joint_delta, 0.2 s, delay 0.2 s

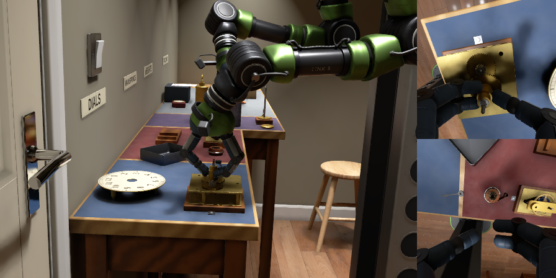R joints -10 -18 120 39 -102 100, 320 -113 142, -4 -4 -100, 17 -98 3, 17, tips 0 -17 130, 12 16 131, -12 16 131. L joints 11 -22 109 24 -55 141, 371 240 53, -3 -1 -100, 94 -34 -3, 11, tips 0 14 130, 12 -13 130, -12 -14 130. Torso joints 816. Base. Camera 417 1187 349, -4 -97 -23, -100 3 3

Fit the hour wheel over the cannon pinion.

R479522482500503511510t500492500i500508500m500508500 L500500499501500499497t500499499i500501500m500501499 B500500500
